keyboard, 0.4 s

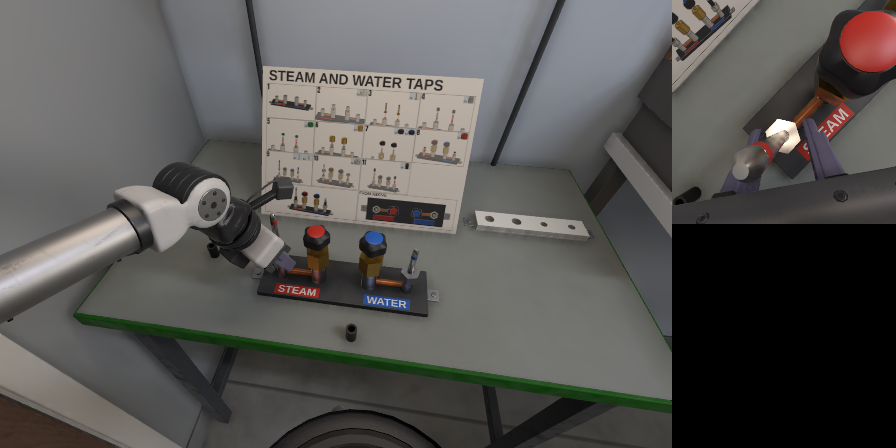R -99 449 357, 29 90 32, 74 0 -67, 38. Base. Head 8 46. Camera 515, 0 72 70, 100 0 0

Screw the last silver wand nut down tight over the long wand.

> q4 x17
